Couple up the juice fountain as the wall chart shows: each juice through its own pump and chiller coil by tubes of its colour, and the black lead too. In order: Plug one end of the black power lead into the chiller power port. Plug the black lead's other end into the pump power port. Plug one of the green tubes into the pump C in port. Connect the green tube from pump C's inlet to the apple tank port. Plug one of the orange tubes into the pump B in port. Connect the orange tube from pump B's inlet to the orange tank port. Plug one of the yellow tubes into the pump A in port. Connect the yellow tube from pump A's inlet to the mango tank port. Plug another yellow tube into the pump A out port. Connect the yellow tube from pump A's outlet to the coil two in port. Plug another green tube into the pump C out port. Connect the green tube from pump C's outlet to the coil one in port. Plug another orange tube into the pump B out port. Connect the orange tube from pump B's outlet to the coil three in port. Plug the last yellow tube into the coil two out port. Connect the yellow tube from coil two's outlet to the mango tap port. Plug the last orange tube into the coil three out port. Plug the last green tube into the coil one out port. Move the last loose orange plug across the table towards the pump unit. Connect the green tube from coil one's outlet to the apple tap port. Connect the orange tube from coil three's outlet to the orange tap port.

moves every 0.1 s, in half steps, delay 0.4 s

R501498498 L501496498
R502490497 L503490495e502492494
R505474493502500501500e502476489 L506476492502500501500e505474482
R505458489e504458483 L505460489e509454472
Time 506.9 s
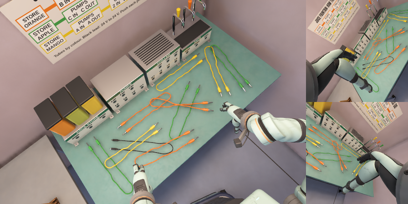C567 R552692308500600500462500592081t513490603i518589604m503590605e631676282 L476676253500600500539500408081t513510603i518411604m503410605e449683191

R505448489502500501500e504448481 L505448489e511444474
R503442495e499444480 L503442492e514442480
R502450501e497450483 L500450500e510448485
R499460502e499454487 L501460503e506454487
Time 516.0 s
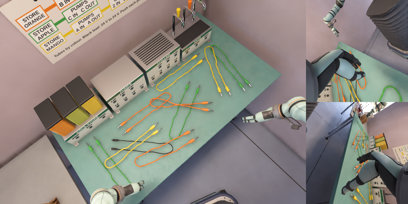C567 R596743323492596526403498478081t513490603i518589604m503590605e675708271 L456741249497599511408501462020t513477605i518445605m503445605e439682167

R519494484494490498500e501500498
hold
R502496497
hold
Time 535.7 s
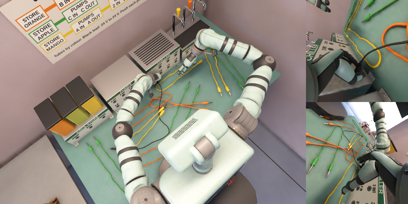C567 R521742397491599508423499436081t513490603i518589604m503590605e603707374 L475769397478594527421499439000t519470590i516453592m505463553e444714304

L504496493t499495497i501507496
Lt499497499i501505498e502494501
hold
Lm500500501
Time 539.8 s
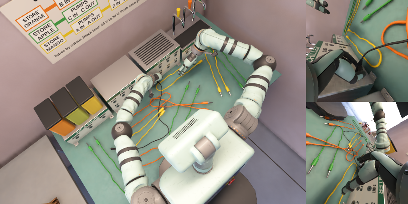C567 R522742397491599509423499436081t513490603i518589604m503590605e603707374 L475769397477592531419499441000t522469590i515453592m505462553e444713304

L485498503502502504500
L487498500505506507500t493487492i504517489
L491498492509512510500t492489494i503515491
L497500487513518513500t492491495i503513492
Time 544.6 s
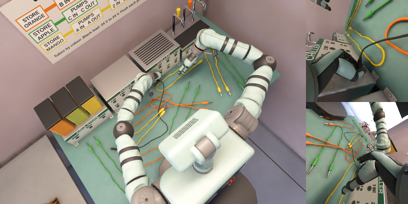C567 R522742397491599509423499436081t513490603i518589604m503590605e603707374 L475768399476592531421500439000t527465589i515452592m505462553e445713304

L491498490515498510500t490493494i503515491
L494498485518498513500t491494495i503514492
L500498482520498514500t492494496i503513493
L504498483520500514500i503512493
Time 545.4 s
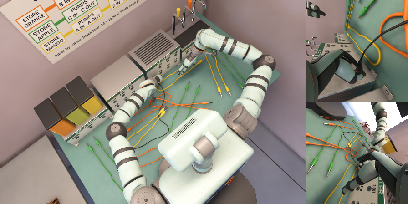C567 R521742397492599508423499436081t513490603i518589604m503590605e603707374 L475768396465583544422500438000t520470590i515451594m505462553e438710302

hold
Lm500500501
hold
hold
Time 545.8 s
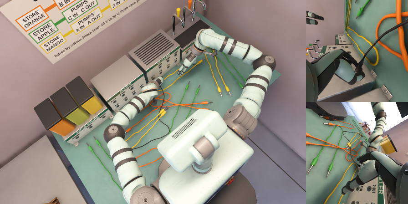C567 R521742397492599508423499436081t513490603i518589604m503590605e603706374 L475768395462578550422501438001t519471590i515452593m505462553e436711301

L500498497497500497500
L498498499491500492500
L497498500482502487500
L497498500476502482500
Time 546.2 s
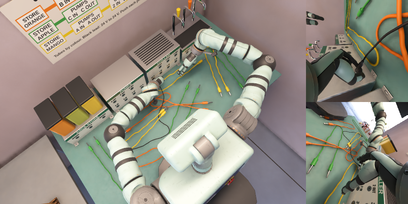C567 R521742397492599508423499436081t513490603i518589604m503590605e603706374 L476768395462578550422501438002t518471590i515452593m505462554e436711301

L496496502479500485500
L496496502485502490500i501505497
L495496503492502494500
L495498503
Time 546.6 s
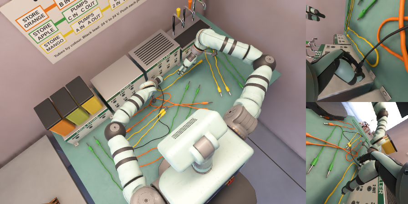C567 R521742397492599509423499436081t513490603i518589604m503590605e603706374 L475769395468585541421500438002t518471590i515452593m505462554e438708302

L496498502m500500501
hold
Lt500494498i501506497m500501500
Lt500493498m500500499
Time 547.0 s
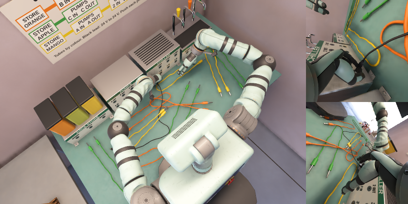C567 R521742397492599508423499436081t513490603i518589604m503590605e603706374 L475769396474591533421500439002t518472590i515452593m505462554e441709303

Lt500492497i501507497
Lt502487493i502512493
L497494500t503481488i504518488
Lt503480487i504519486
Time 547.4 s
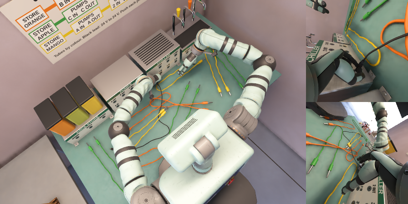C567 R521742397492599509423499436081t513490603i518589604m503590605e603706374 L474769396475591533421500439002t518471590i515452593m505463554e441709303

L498496499502500501500t501484491i501515490m500500499
L497494497t502484490
Lt501482489i504517489
L494494498t501481487i504518487
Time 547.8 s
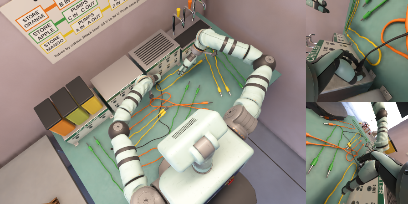C567 R521742397492599508423499436081t513490603i518589604m503590605e603706374 L474769397475591533421500439001t520471590i517452593m505462554e441709304

L492494501
L489496501
L487498503t499482488
L485498506
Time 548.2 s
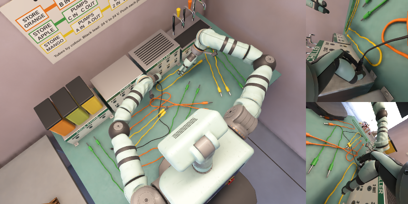C567 R521742397491599508423499436081t513490603i518589604m503590605e603706374 L475769397474591534420500439000t522469590i515452593m505462553e442709304

L482496506
L482496506
L481498505t496485490
L480500502
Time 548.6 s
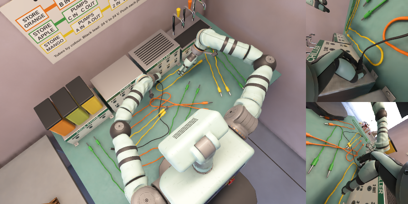C567 R522742397491599509423499436081t513490603i518589604m503590605e603706374 L475769398474591534420500440000t524468590i515452592m505462553e443710304

Lt491487490i505520486
hold
hold
L485500496
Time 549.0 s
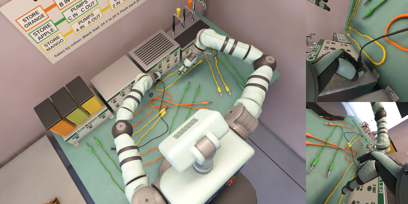C567 R522742397491599509423499436081t513490603i518589604m503590605e603707374 L474768399474591534420500440000t527465589i515452592m505462553e444711304

L491500490e488486498
L498498483500498500500e484482497
L505496478
L519494474
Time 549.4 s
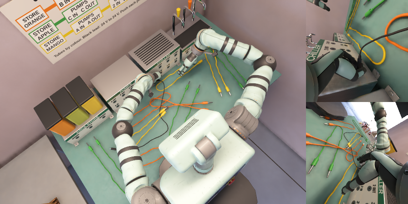C567 R522742397491599509423499436081t513490603i518589604m503590605e603707374 L474768399474590534420500440000t527465589i515452592m505462553e444711304

L533492473
L542492475
L540492476
L532492480t496483488i505518487
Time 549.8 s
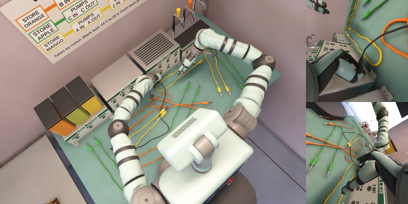C567 R521742397492599508423499436081t513490603i518589604m503590605e603707374 L475768396474590534421500439000t523469590i515453592m505462553e441708304

L523492485
L512494492t496484489i504517488
Lt495489492i503513492m500499499
Lt495493495i502509495
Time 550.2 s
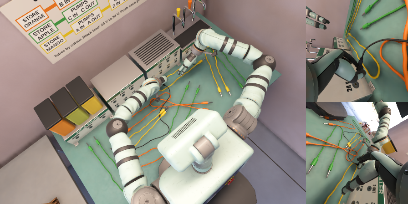C567 R521742397491599508423499436081t513490603i518589604m503590605e603707374 L483767392474590534421500439000t523469590i515453592m505462553e441703304

Lt495492495
hold
Lm500501501
hold
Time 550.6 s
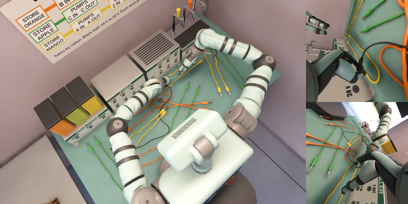C567 R521742397492599508423499436081t513490603i518589604m503590605e603707374 L486767391474590534421500439000t523469590i515453592m505462552e441702304

Lt499490494
hold
L505498494498502499500
L514502493495504496500
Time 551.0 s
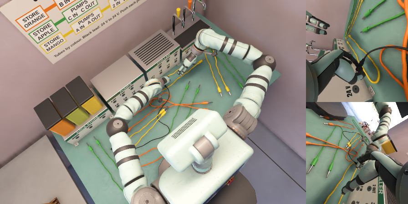C567 R521742397492599508423499436081t513490603i518589604m503590605e603707374 L486767391474590534421500439001t520470590i516452593m505462552e441702304

L529506490488508493500
L546510486480512486500
L552512484477514484500
L555514484477516484500
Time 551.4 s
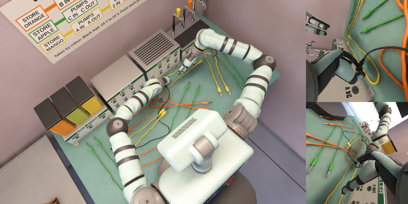C567 R521742397492599508423499436081t513490603i518589604m503590605e603707374 L486767390474591533420500439000t520470590i516452593m505462553e442702304

L548520486479514485500t500489494i501511494
L535526490485510490500
L521528494491506495500t500487493i501512493
L508522496t501485491i502514491
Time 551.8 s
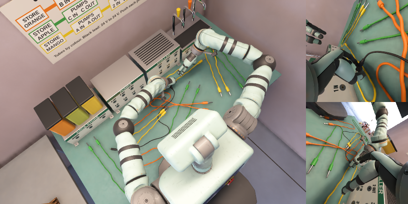C567 R521742397492599508423499436081t513490603i518589604m503590605e603707374 L497771387487597520415500448000t520470590i516452593m505462553e447708306

L501514496t501483490i502516489
Lt501485491i502515491
Lt498490495i502510495m500499499
Lt496492496i501508496
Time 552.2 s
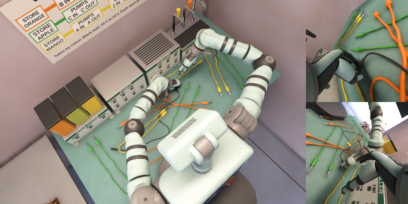C567 R521742397492599508423499436081t513490603i518589604m503590605e603707374 L504777386495599510411500454000t521470590i517452593m505462553e456716307

Lt497492496i501508496
Lt498496498i500504498
Lt501500500i501500500m500501501
Lt501501500
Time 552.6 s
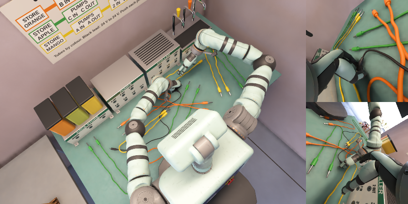C567 R521742397492599509423499436081t513490603i518589604m503590605e603707374 L504778385495599511411500454000t523470590i516453592m505462552e457718307

Lt501502499i500499499
Lt500502499i499498499
Lt500503500i499497499
Lt496509502i499490499m500501504
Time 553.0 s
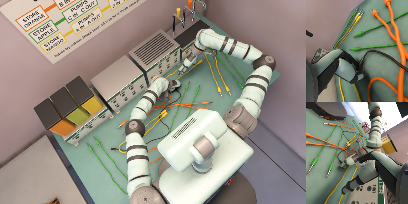C567 R521742397492599508423499436081t513490603i518589604m503590605e603707374 L504778385494599511411500454001t523471590i515451593m505462552e457718307

Lt493510501i499490499m500501506
Lt493506501m500501506
Lt495502500m500500505
Lt497500499m500500504
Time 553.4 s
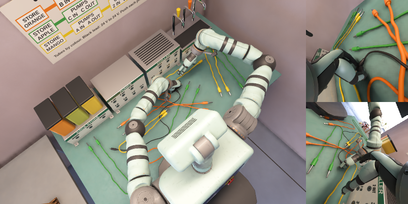C567 R521742397492599508423499436081t513490603i518589604m503590605e603707374 L504778386494599511411500454004t523473590i515449592m505462553e457718307

Lt498500499
hold
hold
L500490497e500488503
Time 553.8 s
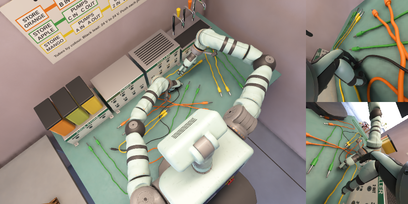C567 R521742397492599508423499436081t513490603i518589604m503590605e603707374 L504778385494599511411500454017t516481591i514440591m505464559e457718307

L500478497e497478503
L500462497e492468504
L500448497e488460505
L500448497e487470503
L498460496e492484501
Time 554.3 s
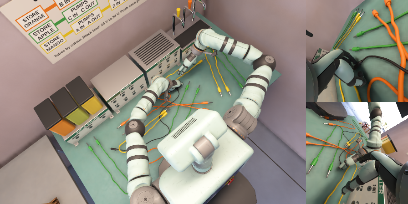C567 R521742397492599508423499436081t513490603i518589604m503590605e603707374 L504778386494599511411500454017t514481590i514439591m505464562e457716307

L498478496e497494500
L500490497
hold
hold
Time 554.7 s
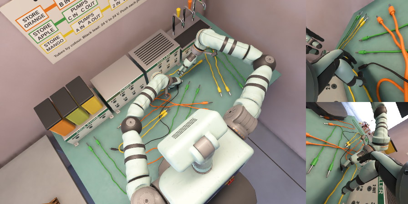C567 R521742397492599508423499436081t513490603i518589604m503590605e603707374 L504768386494599511411500453017t514481590i514439591m505464562e454709308

hold
Rm500498500
Ri498500500m500484499
Ri497500500m500463488
Ri496500500m501454468
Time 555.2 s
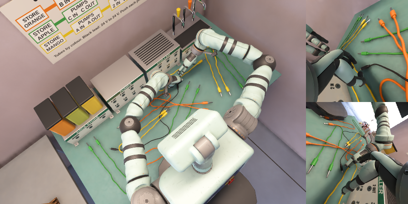C567 R521742397492599508423499436081t513490603i518589604m503590605e603706374 L504766386494599511411500454017t514481590i514439591m505464562e454708308

Ri497500500m502465463
hold
Rm501496489
Rm500499494
Ri500499500m500500496
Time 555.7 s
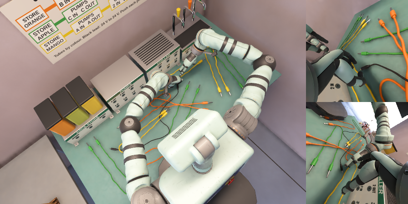C567 R521742397492599508423499436068t513490603i515589604m504552592e603706374 L504766386494599511411500454017t514481590i514439591m505464562e454708308

R498500496500502500500t500506501i500494501m500500497 L496496492500498500500t500499500i500501500
R497504495502504501500t500509499i499490496 L487496484500496500500t500494499i501506498m500500499
R495508493503508503500t500512495i500489491 L470496470502492501500t500498500i500503500m500500501
R492512491504512501500t500513488i500491488 L456496453503486503500t500495499i501505499m500500499
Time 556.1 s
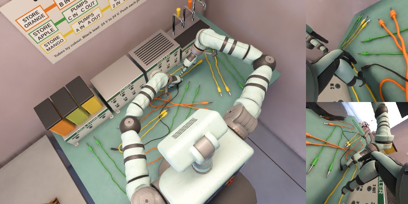C567 R521742397492599508423499436061t513489603i513588604m505537566e603706374 L504766386494599511411500454017t514481590i514439591m505464562e454708308

R489518488504516501500t500511488i500492489 L442496439503482503500t501489496i502510496m500500498
R487522487505518504500t500511492i500490494 L432498428502480501500t500501500i500502500m500499500e420444462
R486524488505520504500t501511496i501490497 L429498425502478501500t500504502i499496502m500500501
R486526488506522502500t501510498i501494499 L428496424502478501500
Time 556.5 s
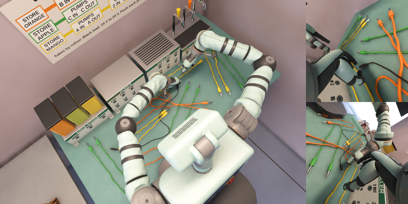C567 R521743397491599510421499439044t513499603i513575602m505537563e604707374 L501766382493599511413500450012t514478590i514443590m505464562e447706306

R485528487506522502500t501504499i501495500 L429496423502478501500
R484528484506522502500t500501500i501496500 L429498423502478504500
R484528484506522502500 L429498425502478504500
R485528487506522502500t500501500i500498500 L429498425500478503500
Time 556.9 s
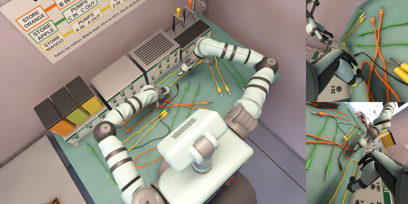C567 R518749395491599514413499450024t513513591i513564592m505537563e606709372 L487766368490599513422500437008t515475589i515447590m505463561e429693298

R485528487507520501500t500503500 L429498425500478503500
R485528487507520501500t500504498i500495498m500500499 L428498427502478504500
R485526487507522501500t500502500i499500500m500500499 L427498426501478506500
R486526486507520501500t500504499i500496499 L428498427501478506500
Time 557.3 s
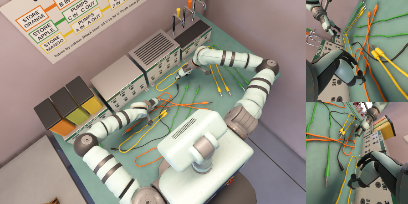C567 R514756392492598520406500466017t514518591i515558592m505537563e607711371 L471766352486598513434501425012t515478591i514443592m505464562e414688283

R489526488507516501500t500500501i499502501m500500501 L428498427502478504500
R491522492504514501500 L428498427502476504500
R492518494503510500500 L428498427501476506500
R497514495503506500500i500501500 L428500427501478506500
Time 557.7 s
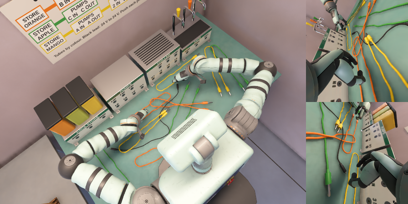C567 R511763390496597525402500482012t514521590i515555591m505537562e606715371 L455766335482598512447500415012t515478591i514443592m505464562e403690264

R500508497 L428500427501478506500e500484406
L428498427499478504500
R501498498 L434500432499478504500
L442506441499480504500
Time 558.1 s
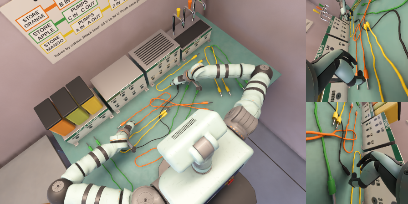C567 R509768389498596528400500492012t514522591i514557592m505537563e604721371 L441765321478597510461501408012t515478591i514443592m505464562e397691242

L458514457499486504500
L480520478
L494516492
hold
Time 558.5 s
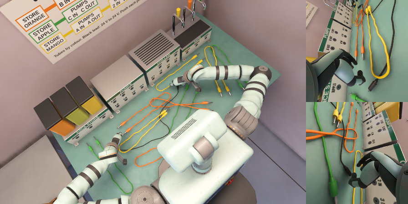C567 R508770389498596529400500494013t514522591i514557592m505537563e604723370 L423766303473596506479500402012t515478591i514443592m505464562e399688221

L503500500
hold
hold
hold
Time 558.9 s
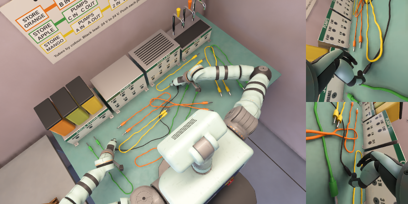C567 R508770389499596529400500494013t514522591i514557592m505537563e604723370 L417770297471596504485500401012t515478591i514443592m505464562e400689215

hold
L500498500
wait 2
R501498498
R498506499502502501500
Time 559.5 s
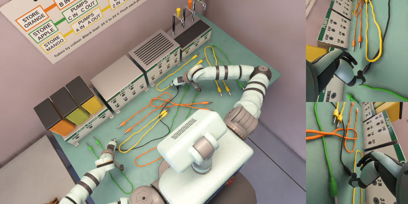C567 R508770389499596529400500494013t514522591i514557592m505537563e604723370 L417770298471596504485500401012t515478591i514443592m505464562e400689216

R498516499
R500528500
R500536500
R500528497
R501516498500502500500
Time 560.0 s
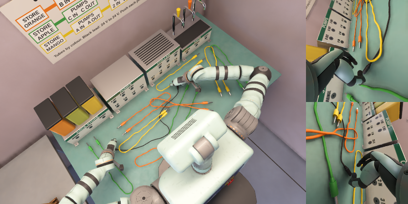C567 R508771389498595530400500495013t514522591i514557592m505537563e604724370 L417770298471596504485500401012t515478591i514443592m505464562e400689216

R501506498 L501496498
hold
R501500498
hold
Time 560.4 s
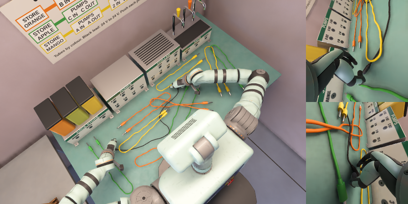C567 R508778389498595530400500495013t514522591i514557592m505537563e603728369 L417770298471596504485500401012t515478591i514443592m505464562e400689216

Rt501503500i500498501
Rt501505500i501496501
hold
Ri500495500
Ri500495500
Rt500501500i500495500
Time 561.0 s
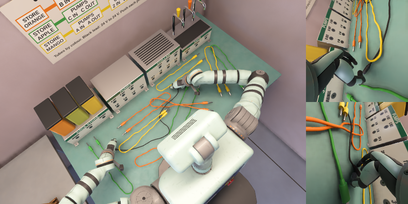C567 R508779389498595530400500496011t514523591i514557591m505537563e603729368 L417770298471596504485500401012t515478591i514443592m505464562e400689216

Rt500502500i501496500
Rt500502500i501496501
Rt500499500i500499500
Rt500501498i500497498m500500498
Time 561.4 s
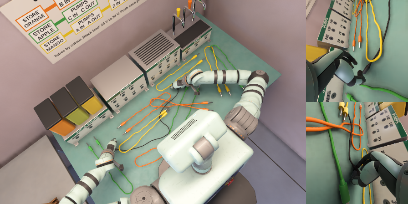C567 R508779389498595530400500496005t515527590i515551591m505537563e603729368 L417770298471596504485500401012t515478591i514443592m505464562e400689216

Rt501505497i501495497m500500497
Rt501506497i501494497
Rt501507498i501494498m500500497
hold
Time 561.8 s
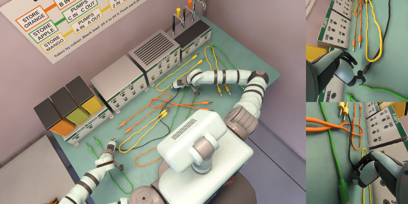C567 R508779389499595530400500496003t515527591i516549592m505537563e603729368 L417770298471596504485500401012t515478591i514443592m505464562e400689216

Rm500500497
hold
R501496498i501494497m500500497
R501486498
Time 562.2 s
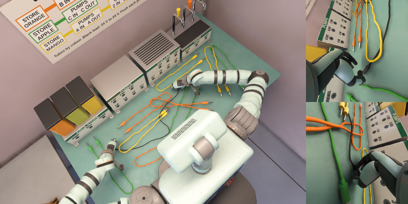C567 R508779389499595530400500496002t515528589i516548590m505537560e603729368 L417770298471596504485500401012t515478591i514443592m505464562e400689216

R498470499500498500500i501494498m500500498
R490450499500492500500t500503499i501496499m500500498
R479440501500484500500i501497499m500501498
R463460501500474500500m500501500
R451484503500466500500
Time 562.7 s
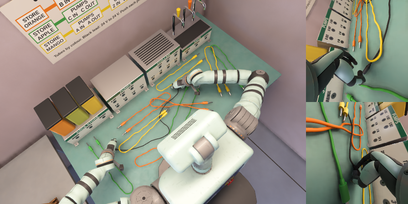C567 R508778389499595530400500496002t515528590i515548591m505537555e604729369 L417770298471596504485500401012t515478591i514443592m505464562e400689216

R448494503500464503500i500496498m500500501
R448496503500464503500t500504498i500495497
R448498503502464501500t501505498m500500499
R449498502502464501500t501506498i501494497
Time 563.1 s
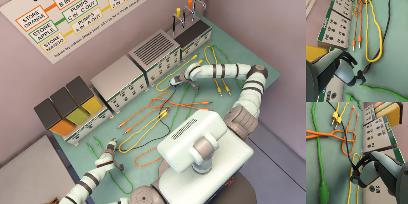C567 R503768389495595530401500483002t515528590i516548592m505537553e600723373 L417770298471596504485500401012t515478591i514443592m505464562e400689216

R449498502500464500500i501493497
R449498505502466501500t501507497i502493496m500500499
R462500505502476501500
R476502506500488500500t501508497i502492496
